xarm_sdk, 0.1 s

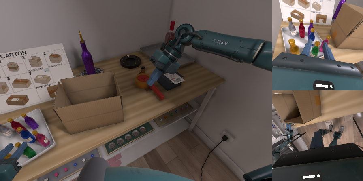R 492 -185 986, -6 56 -82, 8 -82 -57, 0. L 424 349 846, 93 -12 -35, -13 -99 -1, 38. Base. Head -15 44. Camera 109 -21 1336, 70 -19 -69, -26 -97 0
right.set_servo_cartesian([492.4, -184.9, 985.9, -145.4, 0.2, 5.9])
right.set_gripper_position(0)
left.set_servo_cartesian([424.2, 349.4, 846.4, -177.9, -69.5, -9.5])
left.set_gripper_position(290)
base.move(0.0, 0.0, 0.0)
head.move(-15.0, 43.9)

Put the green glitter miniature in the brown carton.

right.set_servo_cartesian([492.4, -184.8, 985.7, -145.4, 0.2, 5.9])
left.set_servo_cartesian([436.0, 347.3, 840.4, -178.0, -69.3, -9.3])
left.set_gripper_position(264)
base.move(0.1, 0.1, 0.0)
